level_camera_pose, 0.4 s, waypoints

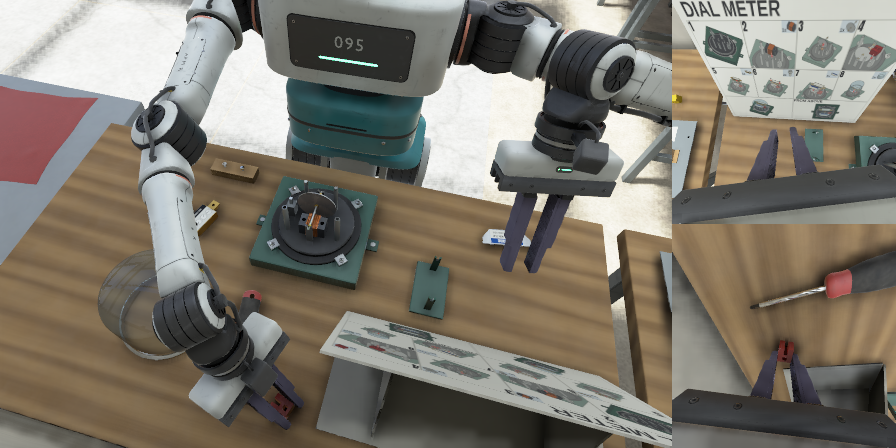R -64 683 111, 36 91 -22, 53 0 85, 23. L 259 511 274, -2 92 -38, -100 0 6, 22. Base. Camera 1586, 1 84 54, 100 -1 0
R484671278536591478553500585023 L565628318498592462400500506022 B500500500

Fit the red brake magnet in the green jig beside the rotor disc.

R483655280526595481579490561000 L565628319
